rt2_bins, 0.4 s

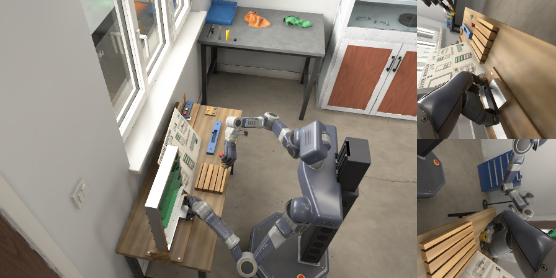R 461 -122 152, 45 28 -85, -52 85 0, 10, tips 14 31 124, 15 67 125, 6 45 63, -10 43 56, -22 42 51. L 593 153 71, 54 9 -84, -1 99 10, 56, tips 15 1 125, 15 -95 127, 7 -45 63, -10 -43 56, -22 -42 51. Base. Camera 309 996 1617, 14 -65 -74, -98 -20 -1

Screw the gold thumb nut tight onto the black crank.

0 128 128 128 128 128 128 255 128 128 128 128 128 128 128 128 128 128 128 128 128 128 128 127 128 122 128 128 128 147 128 128 128 128 128 128 128 128 128 128 128 128 128 128 128 128 128 128
